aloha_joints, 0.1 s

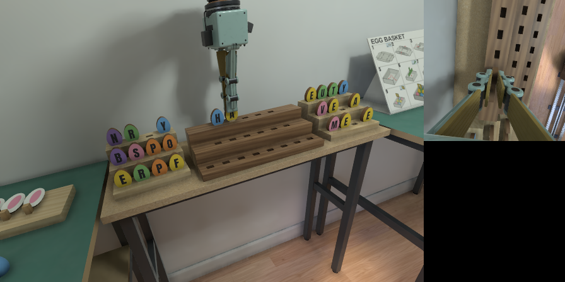R joints 0 51 78 0 51 90, 957 -1 951, 0 0 -100, -100 0 0, 10. Torso joints 143. Base. Camera 370 234 1144, 86 -24 -44, -32 -94 -11
[0.001, 0.886, 1.359, -0.003, 0.898, 1.573, 0.06, 0.143, 0.000, 0.000, 0.000]

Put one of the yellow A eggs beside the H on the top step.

[0.001, 0.889, 1.360, -0.003, 0.893, 1.573, 0.00, 0.143, 0.000, 0.000, 0.000]
